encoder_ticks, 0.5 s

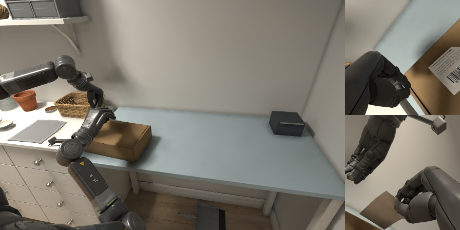R joints 43 6 -50 117 -45 -69 49, 565 -2 174, 88 -1 -47, 48 1 88, 0, tips 16 41 124, 22 52 125, 4 51 124, -13 49 121, -28 50 109. L joints 112 24 -88 74 82 -79 39, 624 94 169, -17 3 -98, -96 20 17, 0, tips 15 -41 124, 21 -51 126, 4 -50 125, -12 -50 122, -28 -90 109. Torso joints 186. Base. Camera 9 -476 567, 82 28 -50, 30 -95 -4
2538,2113,1483,3385,1535,1258,2610,0,16,41,124,22,52,125,4,51,124,-13,49,121,-28,50,109,3317,2324,1049,2892,2982,1150,2494,0,15,-41,124,21,-51,126,4,-50,125,-12,-50,122,-28,-90,109,186,0,0,2048

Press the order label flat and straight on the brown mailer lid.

2513,2129,1476,3346,1498,1302,2650,0,17,51,120,20,44,122,4,46,121,-13,49,120,-28,49,109,3282,2179,1050,2746,2952,1175,2490,0,15,-44,123,20,-48,125,4,-49,125,-12,-51,122,-27,-90,109,186,0,0,2048
